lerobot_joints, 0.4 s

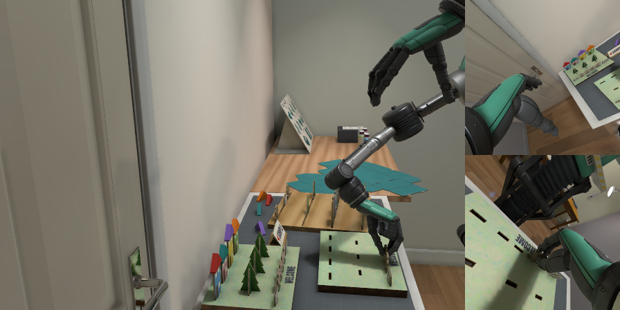R joints 60 1 -86 56 105 -88 -134, 339 97 64, -7 29 -95, -100 0 8, 2, tips 14 40 125, 25 56 126, 5 57 126, -10 43 56, -22 42 51. L joints -4 79 51 116 86 -102 18, 349 430 506, 0 0 -100, -100 -1 0, 96, tips 15 12 123, 21 -106 124, 4 -106 125, -13 -107 122, -28 -104 102. Torso joints 387. Base. Camera 485 1252 621, 20 -95 -25, -98 -20 -4
{"right_j1.pos": 60.0, "right_j2.pos": 0.9, "right_j3.pos": -86.5, "right_j4.pos": 55.7, "right_j5.pos": 105.2, "right_j6.pos": -88.4, "right_j7.pos": -134.3, "right_grip.pos": 2, "right_thumb_x.pos": 13.8, "right_thumb_y.pos": 39.6, "right_thumb_z.pos": 124.6, "right_index_x.pos": 24.6, "right_index_y.pos": 55.9, "right_index_z.pos": 125.7, "right_middle_x.pos": 5.2, "right_middle_y.pos": 56.6, "right_middle_z.pos": 125.8, "right_ring_x.pos": -9.8, "right_ring_y.pos": 42.9, "right_ring_z.pos": 55.7, "right_little_x.pos": -22.2, "right_little_y.pos": 41.7, "right_little_z.pos": 50.6, "left_j1.pos": -3.6, "left_j2.pos": 79.3, "left_j3.pos": 51.4, "left_j4.pos": 115.6, "left_j5.pos": 86.3, "left_j6.pos": -101.7, "left_j7.pos": 17.7, "left_grip.pos": 100, "left_thumb_x.pos": 15.0, "left_thumb_y.pos": 12.0, "left_thumb_z.pos": 123.1, "left_index_x.pos": 21.1, "left_index_y.pos": -105.7, "left_index_z.pos": 124.2, "left_middle_x.pos": 4.0, "left_middle_y.pos": -106.2, "left_middle_z.pos": 125.3, "left_ring_x.pos": -12.5, "left_ring_y.pos": -106.9, "left_ring_z.pos": 121.5, "left_little_x.pos": -28.2, "left_little_y.pos": -104.4, "left_little_z.pos": 102.2, "t1.pos": 387.1, "forward.pos": 0.0, "left.pos": 0.0, "turn_left.pos": 0.0}

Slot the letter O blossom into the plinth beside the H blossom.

{"right_j1.pos": 59.9, "right_j2.pos": 1.0, "right_j3.pos": -86.5, "right_j4.pos": 55.9, "right_j5.pos": 105.1, "right_j6.pos": -88.3, "right_j7.pos": -134.2, "right_grip.pos": 16, "right_thumb_x.pos": 14.7, "right_thumb_y.pos": 29.6, "right_thumb_z.pos": 123.7, "right_index_x.pos": 24.5, "right_index_y.pos": 61.8, "right_index_z.pos": 124.7, "right_middle_x.pos": 5.2, "right_middle_y.pos": 62.9, "right_middle_z.pos": 125.8, "right_ring_x.pos": -9.8, "right_ring_y.pos": 41.9, "right_ring_z.pos": 57.7, "right_little_x.pos": -22.2, "right_little_y.pos": 40.7, "right_little_z.pos": 51.6, "left_j1.pos": -3.6, "left_j2.pos": 79.3, "left_j3.pos": 51.4, "left_j4.pos": 115.6, "left_j5.pos": 86.3, "left_j6.pos": -101.7, "left_j7.pos": 17.7, "left_grip.pos": 100, "left_thumb_x.pos": 15.0, "left_thumb_y.pos": 12.0, "left_thumb_z.pos": 123.1, "left_index_x.pos": 21.1, "left_index_y.pos": -105.7, "left_index_z.pos": 124.2, "left_middle_x.pos": 4.0, "left_middle_y.pos": -106.2, "left_middle_z.pos": 125.3, "left_ring_x.pos": -12.5, "left_ring_y.pos": -106.9, "left_ring_z.pos": 121.5, "left_little_x.pos": -28.2, "left_little_y.pos": -104.4, "left_little_z.pos": 102.2, "t1.pos": 387.3, "forward.pos": 0.0, "left.pos": 0.0, "turn_left.pos": 0.0}
